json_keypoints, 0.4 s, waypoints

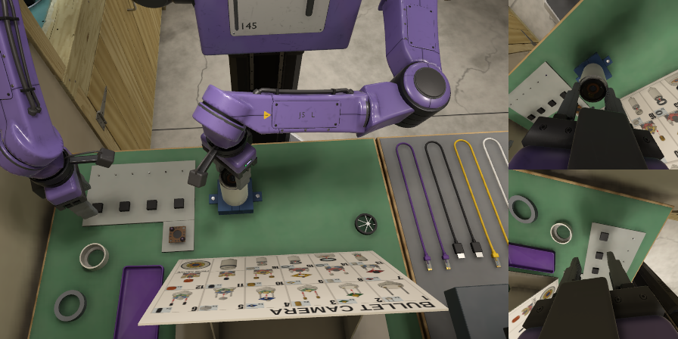R 440 -405 121, 0 0 -100, -93 -36 0, 50. L 404 -110 130, -1 1 -100, 73 69 0, 48. Base. Camera 746 -87 796, -46 3 -89, 6 100 0
{"right": {"points": [440.0, -405.2, 241.5, 472.9, -392.5, 121.5, 407.3, -417.9, 121.4]}, "left": {"points": [406.0, -112.1, 249.9, 429.0, -87.1, 129.9, 379.7, -133.8, 129.9]}, "base": [0.0, 0.0, 0.000]}

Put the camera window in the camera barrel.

{"right": {"points": [451.5, -412.7, 235.1, 495.1, -395.8, 115.1, 408.1, -429.5, 115.0]}, "left": {"points": [405.3, -111.6, 249.6, 432.6, -83.9, 129.6, 376.1, -137.5, 129.6]}, "base": [-0.4, 0.0, 0.000]}
